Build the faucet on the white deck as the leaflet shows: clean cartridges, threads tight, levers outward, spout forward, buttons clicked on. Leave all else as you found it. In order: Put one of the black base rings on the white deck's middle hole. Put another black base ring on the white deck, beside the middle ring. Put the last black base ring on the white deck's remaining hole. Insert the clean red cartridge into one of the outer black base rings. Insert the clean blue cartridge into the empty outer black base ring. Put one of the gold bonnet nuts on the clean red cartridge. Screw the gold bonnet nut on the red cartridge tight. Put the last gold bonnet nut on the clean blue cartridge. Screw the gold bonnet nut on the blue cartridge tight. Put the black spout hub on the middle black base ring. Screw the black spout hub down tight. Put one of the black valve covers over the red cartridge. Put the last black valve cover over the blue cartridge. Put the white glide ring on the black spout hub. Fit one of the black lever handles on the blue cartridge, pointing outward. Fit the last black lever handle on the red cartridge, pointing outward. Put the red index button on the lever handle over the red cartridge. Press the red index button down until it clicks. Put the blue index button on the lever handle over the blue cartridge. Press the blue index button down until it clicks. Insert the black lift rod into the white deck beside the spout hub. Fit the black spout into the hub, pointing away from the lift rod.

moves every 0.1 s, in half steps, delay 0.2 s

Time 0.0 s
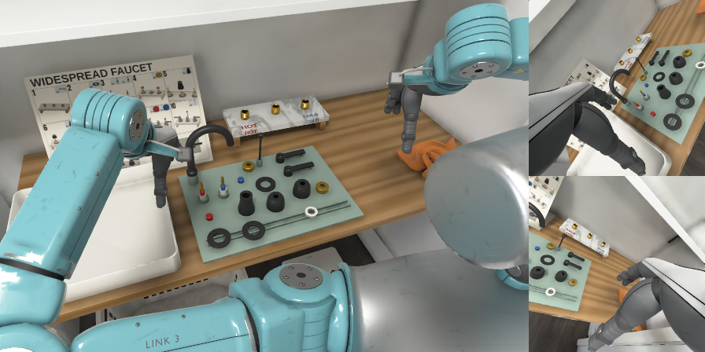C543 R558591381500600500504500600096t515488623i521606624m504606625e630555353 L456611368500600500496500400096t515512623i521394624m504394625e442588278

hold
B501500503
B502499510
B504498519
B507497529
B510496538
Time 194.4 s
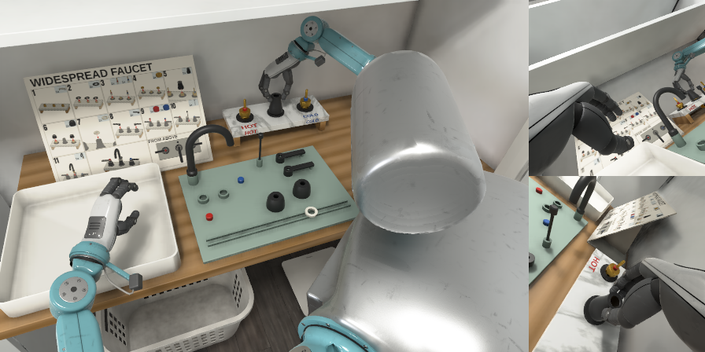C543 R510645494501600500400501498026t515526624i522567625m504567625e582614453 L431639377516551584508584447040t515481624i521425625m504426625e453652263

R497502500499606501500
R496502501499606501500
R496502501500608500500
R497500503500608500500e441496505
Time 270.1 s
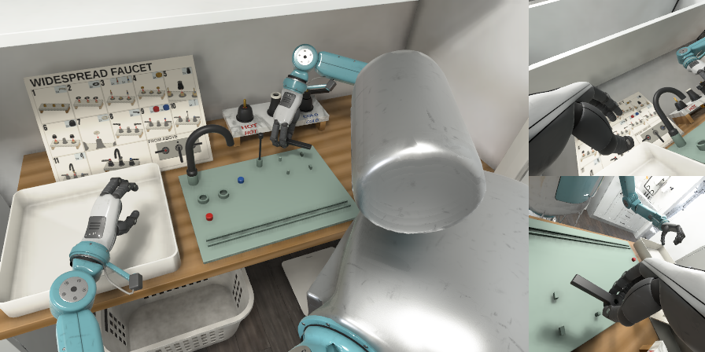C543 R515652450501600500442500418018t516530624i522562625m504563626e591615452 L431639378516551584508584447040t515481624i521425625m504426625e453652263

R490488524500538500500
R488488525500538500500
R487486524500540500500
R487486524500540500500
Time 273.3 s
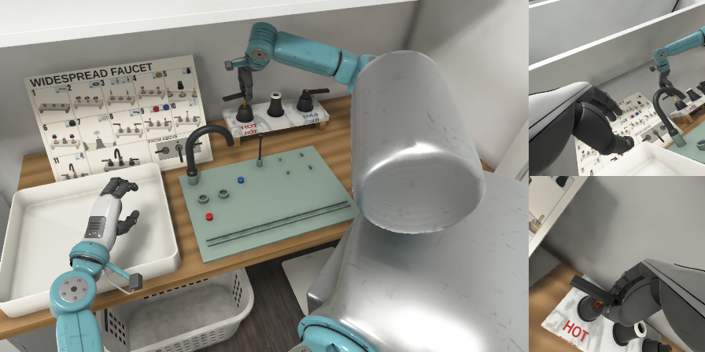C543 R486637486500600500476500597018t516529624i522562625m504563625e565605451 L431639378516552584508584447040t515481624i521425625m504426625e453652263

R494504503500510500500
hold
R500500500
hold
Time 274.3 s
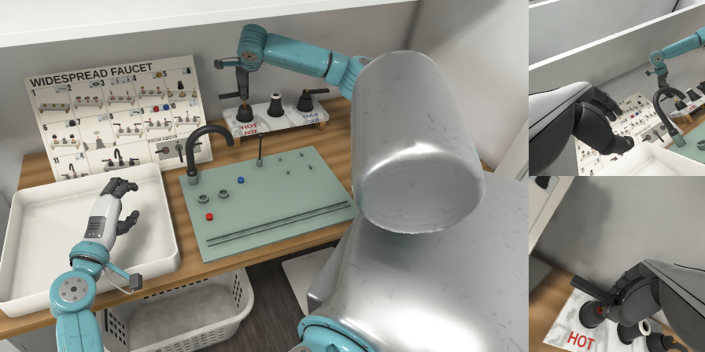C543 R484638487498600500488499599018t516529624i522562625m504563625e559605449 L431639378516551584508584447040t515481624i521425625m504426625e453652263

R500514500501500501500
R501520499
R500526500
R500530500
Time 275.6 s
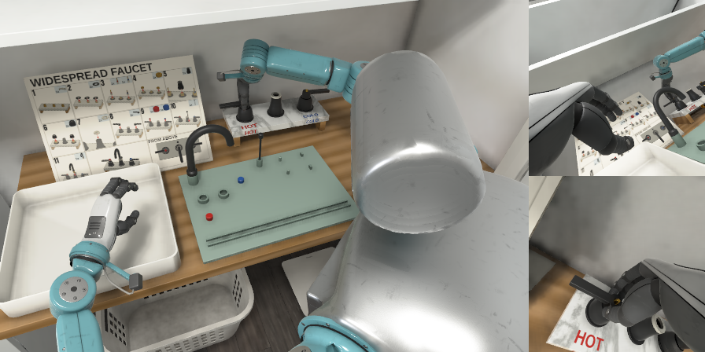C543 R484646487496600501488498599019t516529624i521562625m504563625e561609450 L431639378516551584508584447040t515481624i521425625m504426625e453652263

R500496500t500499500i500502500m500502500
R500480500t500498500i500502500m500502500
R500462497t500495500i500506500m500506500
R503460492500498500500t500494500i500507500m500506500
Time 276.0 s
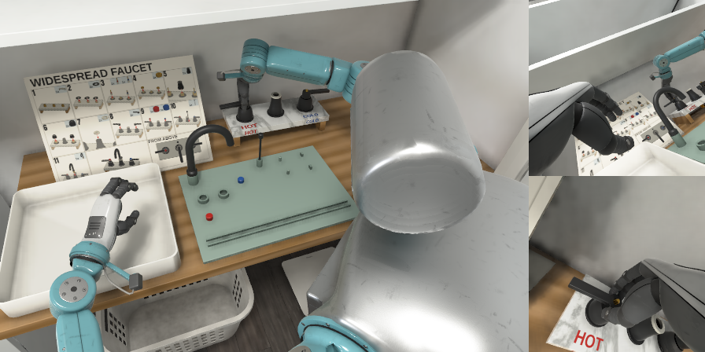C543 R484645487496600501488498599023t515526625i522564625m504565625e561609450 L431639378516552584508584447040t515481624i521425625m504426625e453652263

R509468480499494499500t500497500
R515472458499490499500
R521474435500484500500
R523476414500478500500
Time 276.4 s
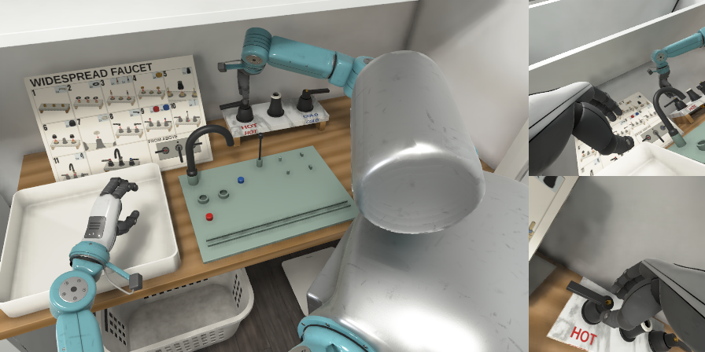C543 R485638485496600501486499599034t515522625i522571625m504571625e562606450 L431639378516551584508584447040t515481624i521425625m504426625e453652263

R520478400499476499500e531490506
R513478393499474499500e513486502
R507480390499474496500e503490500
R499482390499474496500e486492497
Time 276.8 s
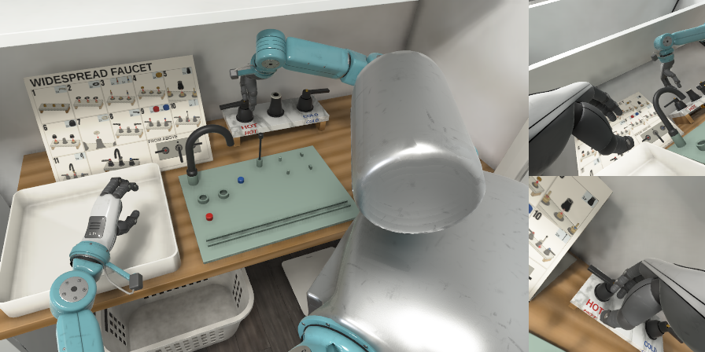C543 R490632465496600501470498595035t515522625i522572625m504572625e569605452 L431639378516551584508584447040t515481624i521425625m504426625e453652263

R492486388499472499500e475490494
R485492389499472499500e466486491
R478494391499472499500e459472487
R469500393499472499500e448472481
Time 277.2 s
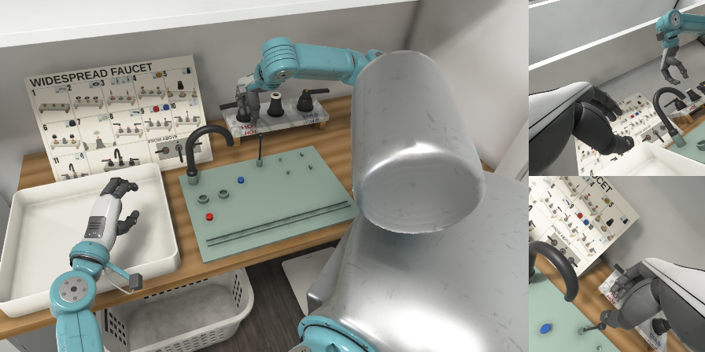C543 R489629442497600500452498588035t515522625i522572625m504572625e567603451 L431639378516551584508584447040t515481624i521425625m504426625e453652263

R462508395499474499500e441486479
R458518399499474499500
R452528404499474499500
R449542413499474499500
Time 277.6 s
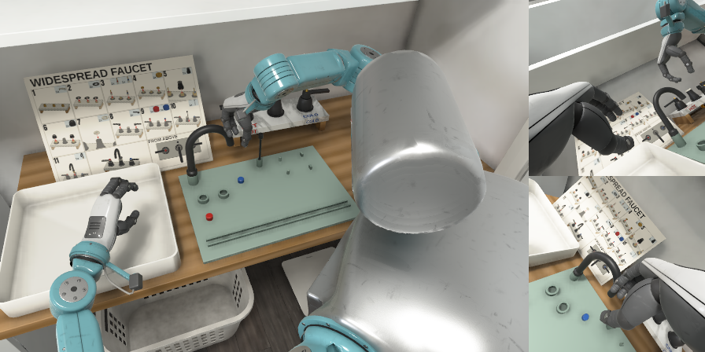C543 R483630420498600500436499577035t515522625i522572625m504572625e556598447 L431639378516552584508584447040t515481624i521425625m504426625e453652263

R449556421499476499500
R452570436500478500500e450530471
R457584450500480500500e462538475
R468590467500482500500e476546484
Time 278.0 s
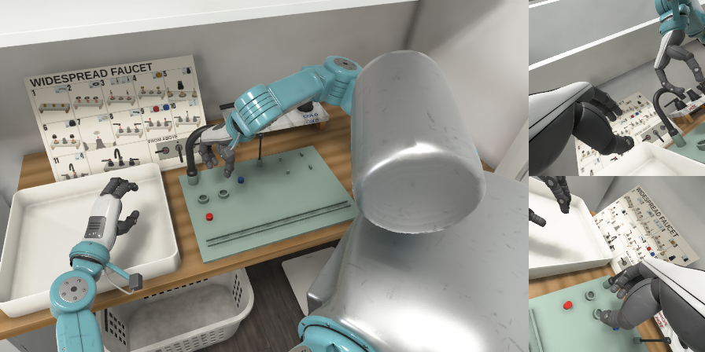C543 R472639402500600499423500564035t515522625i522572625m504572625e542602441 L431639378516552584508584447040t515481624i521425625m504426625e453652263

R479590478500486500500
R489574489500490500500
R496552496500494503500e504540499
R500528500500496503500
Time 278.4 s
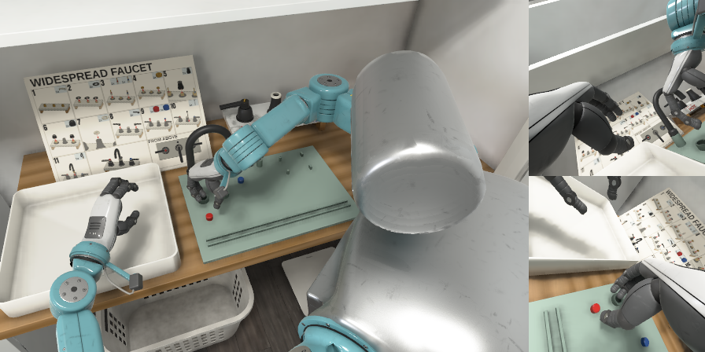C543 R466658395501600500416501554035t515522625i522572625m504572625e536611437 L431639378516552584508584447040t515481624i521425625m504426625e453652263

hold
hold
hold
hold
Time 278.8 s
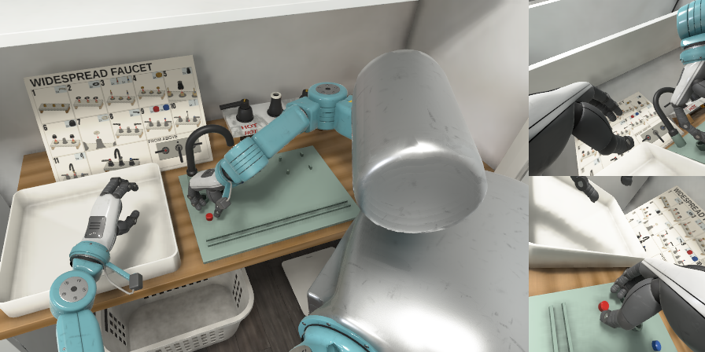C543 R466663395500600500415500552035t515522625i522572625m504572625e537616437 L431639378516552584508584447040t515481624i521425625m504426625e453652263

hold
R500514500t500505500i499496501m500496500
R500528500
R500534500i499500500m500499500
R500528500i500498500m500499500
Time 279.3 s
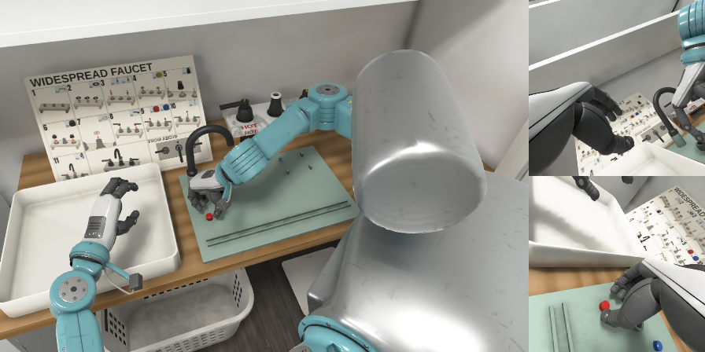C543 R466665395500600500415500552031t515524625i521570626m504570625e537617437 L431639378516551584508584447040t515481624i521425625m504426625e453652263

Rm500499500
R500504500
hold
Ri500500499
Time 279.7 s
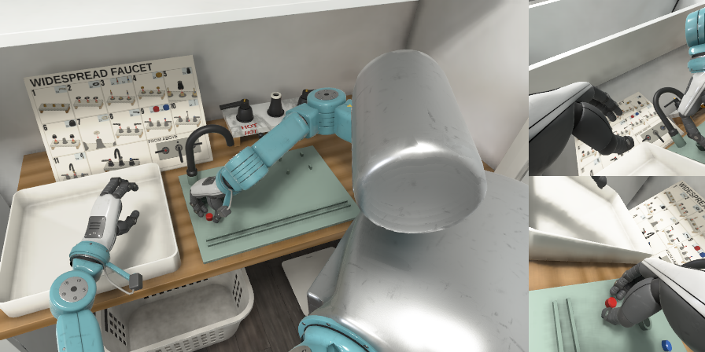C543 R466669395500600500415500552026t515526625i521567626m504568625e537620437 L431638378516551584508584447040t515481624i521425625m504426625e453652263

Rt500504500i500495500m500497500
Rt500506500i500494500m500495500
Rm500495500
Rt500506500i500493500m500495500
Rt500506500i500494500m500495500
R499502501t500507500i500493500m500495500
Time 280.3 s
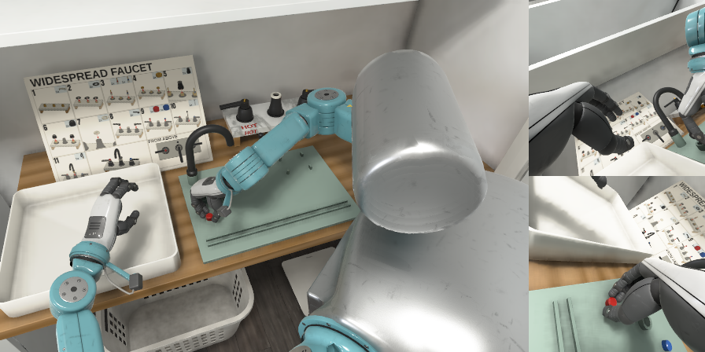C543 R466669395500600500415500552017t515531625i521561626m504563625e537620437 L431639377516551584508584447040t515481624i521425625m504426625e453652263

Rt500501499i500499499m500494500
Rt500507498i500495498m500499499
Rt501513496i500492497m500498498
R500502500t501518495i499490497m500498498
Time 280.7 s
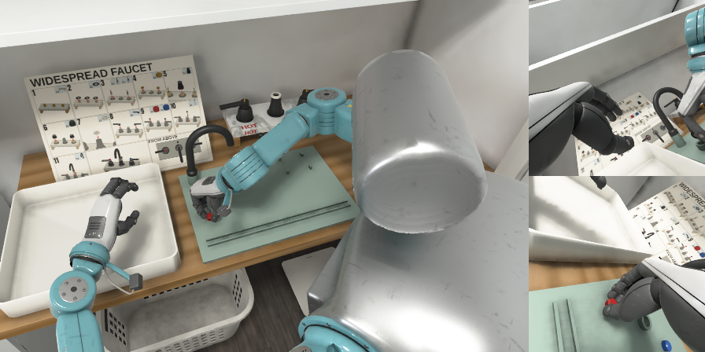C543 R466669395500600500415500552012t515531626i521558626m504558626e537620437 L431639377516551584508584447040t515481624i521425625m504426625e453652263

Rt501517495i499490497m500496498
hold
Rt502515495i499490496m501495498
R500498500
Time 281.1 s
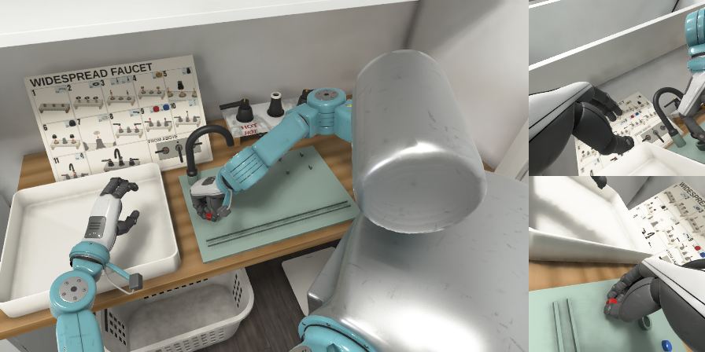C543 R466669395500600500415500552009t515534625i521557626m504559625e537620436 L431639378516551584508584447040t515481624i521425625m504426625e453652263

R500480500
R501456501
R506428506
R511410511e507448510
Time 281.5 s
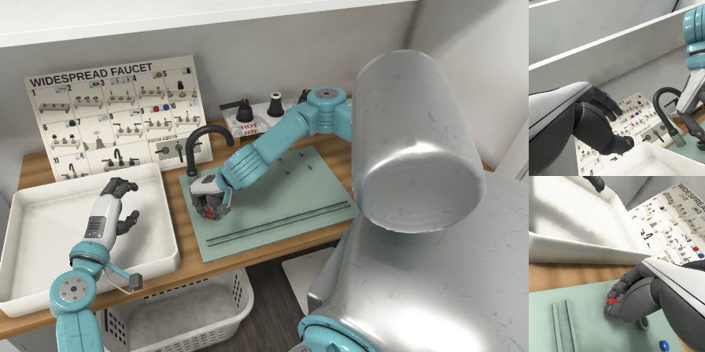C543 R466668395500600500415500552009t515534625i521557626m504559625e537619437 L431639378516552584508584447040t515481624i521425625m504426625e453652263

R522404523e520442517
R533406534
R543416550
R547428563
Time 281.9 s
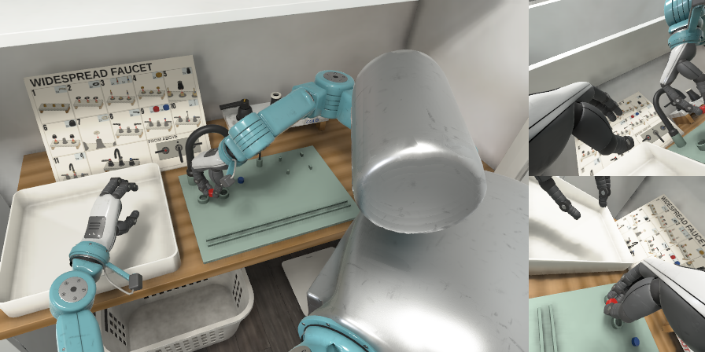C543 R469648399500600500415500552009t515534625i521557626m504559625e539610439 L431639377516551584508584447040t515481624i521425625m504426625e453652263

R550442577
R550454586
R548468593e587490530
R544478597
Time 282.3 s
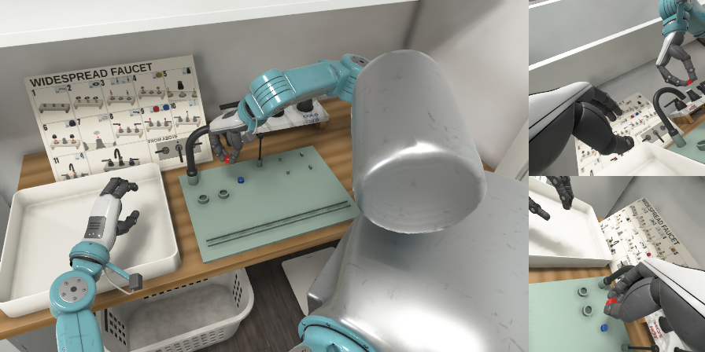C543 R479634413500600500415500552009t515534625i521557626m504559625e552603446 L431639377516551584508584447040t515481624i521425625m504426625e453652263

R537488604
R531496607
R524502608
R517504609
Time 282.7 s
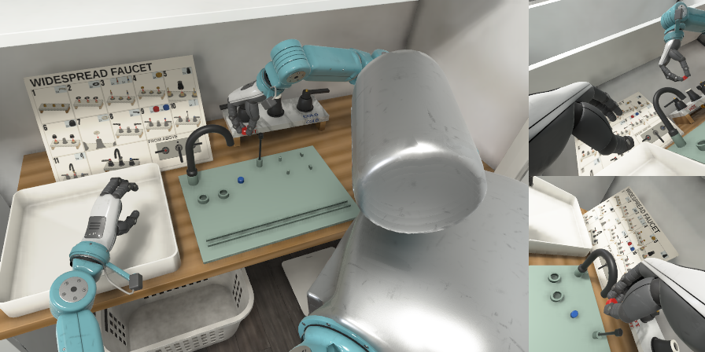C543 R488629434500600500415500552009t515534625i521557626m504559625e570603452 L431639377516551584508584447040t515481624i521425625m504426625e453652263

R508508609
R502514609
R494516609e506502500
R487518607
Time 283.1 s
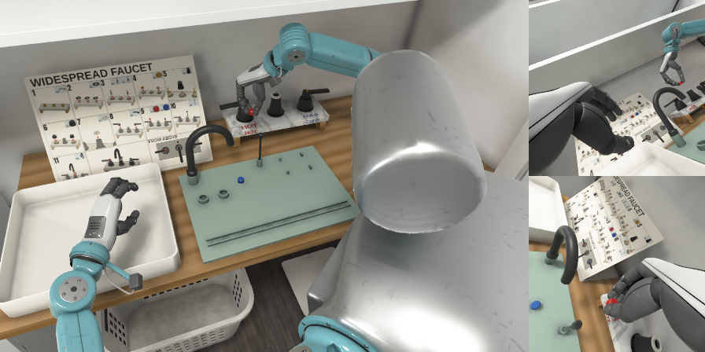C543 R491631457500600499415500552009t515534625i521557626m504559625e580605453 L431639378516551584508584447040t515481624i521425625m504426625e453652263

R480518600
R477522589
R479522568t503515495m500494497
R482518545
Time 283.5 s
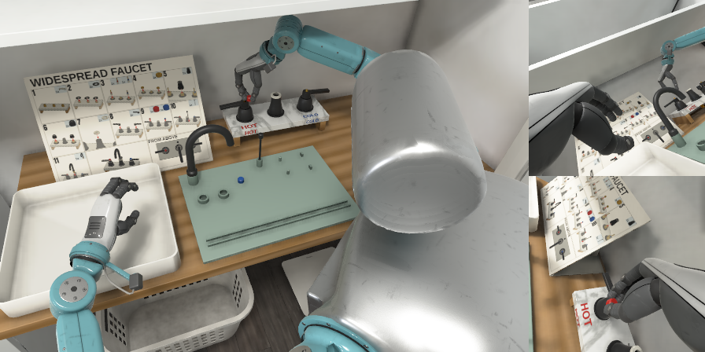C543 R488634479500600499415500552009t515534625i521557626m504559625e578606453 L431639378516552584508584447040t515481624i521425625m504426625e453652263

R490510521
R496504507
hold
R499500499
